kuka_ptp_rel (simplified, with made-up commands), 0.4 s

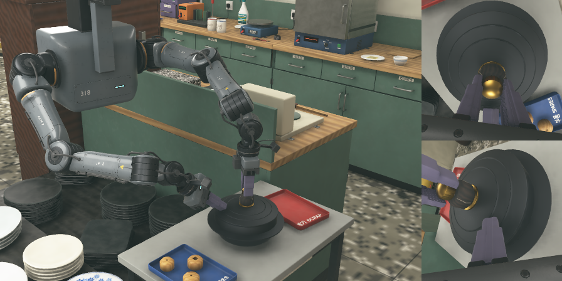R joints 49 4 -38 60 -58 -22 -104, 635 98 125, 28 72 -63, 50 -67 -54, 0. L joints 97 4 -123 36 -75 30 5, 664 177 169, 0 1 -100, 87 -49 -1, 29. Torso joints 407. Base. Camera 1699 -789 921, -72 57 -39, 62 79 1

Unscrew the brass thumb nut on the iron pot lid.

L: PTP_REL {A1 -0.30, A2 -0.28, A3 0.56, A4 -0.89, A5 -0.71, A6 -0.19, A7 46.28}
L: GRIP(0.0)
